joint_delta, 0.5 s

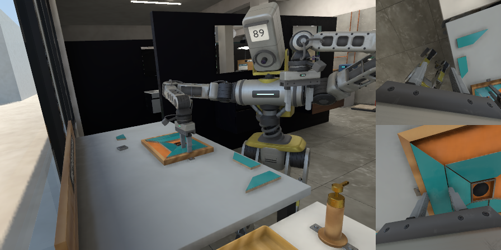R joints 110 70 -113 124 -86 83 -99, 358 -280 35, 1 0 -100, -48 -88 0, 50. L joints 134 48 -97 122 128 -97 105, 300 160 225, 0 0 -100, 52 -85 0, 55. Torso joints 369. Base. Camera 1110 275 386, -79 -56 -25, -56 82 -8

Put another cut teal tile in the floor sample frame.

R503497504495510508497515 B500500500
